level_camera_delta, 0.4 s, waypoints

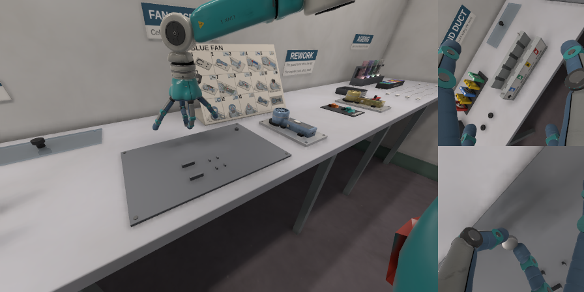R -90 189 434, -3 100 4, 48 5 -88, 12, tips 0 -13 123, 89 0 114, 0 13 123, -89 0 114. L -412 -120 -168, -14 62 77, 98 -1 19, 126, tips 0 73 123, 73 0 123, 0 -73 123, -73 0 123. Base. Head -38 32. Camera 248, 0 52 85, 100 0 0

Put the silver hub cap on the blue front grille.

R573432530540500524488t500507496i491500505m500490495r509500505 L501500500500500500500 B500500500
